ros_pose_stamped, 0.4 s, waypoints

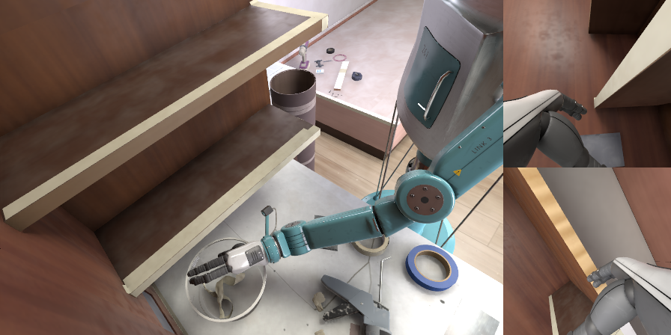R 440 -126 756, 10 95 -28, 100 -9 3, 96, tips 15 -12 123, 21 106 124, 4 106 125. L 713 413 166, 91 1 -41, -30 -65 -69, 96, tips 15 12 123, 21 -106 124, 4 -106 125. Camera 502 651 777, 14 -65 -75, -99 -3 -16
right_pose: {position: {x: 0.4396, y: -0.1264, z: 0.7562}, orientation: {x: -0.585, y: -0.547, z: -0.451, w: 0.393}}
right_gripper: {position: 0.0960}
right_thumb: {thumb_x: 0.0150, thumb_y: -0.0120, thumb_z: 0.1231}
right_index: {index_x: 0.0212, index_y: 0.1056, index_z: 0.1243}
right_middle: {middle_x: 0.0040, middle_y: 0.1063, middle_z: 0.1253}
left_pose: {position: {x: 0.7133, y: 0.4128, z: 0.1659}, orientation: {x: -0.765, y: 0.346, z: -0.491, w: 0.232}}
left_gripper: {position: 0.0960}
left_thumb: {thumb_x: 0.0148, thumb_y: 0.0124, thumb_z: 0.1229}
left_index: {index_x: 0.0206, index_y: -0.1060, index_z: 0.1241}
left_middle: {middle_x: 0.0041, middle_y: -0.1056, middle_z: 0.1252}

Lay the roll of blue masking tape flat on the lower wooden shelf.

right_pose: {position: {x: 0.4390, y: -0.1265, z: 0.7561}, orientation: {x: -0.586, y: -0.547, z: -0.452, w: 0.393}}
left_pose: {position: {x: 0.6781, y: 0.4129, z: 0.1816}, orientation: {x: -0.765, y: 0.346, z: -0.491, w: 0.232}}
left_gripper: {position: 0.0761}
left_thumb: {thumb_x: 0.0149, thumb_y: -0.0015, thumb_z: 0.1259}
left_index: {index_x: 0.0209, index_y: -0.0959, index_z: 0.1266}
left_middle: {middle_x: 0.0041, middle_y: -0.0979, middle_z: 0.1257}
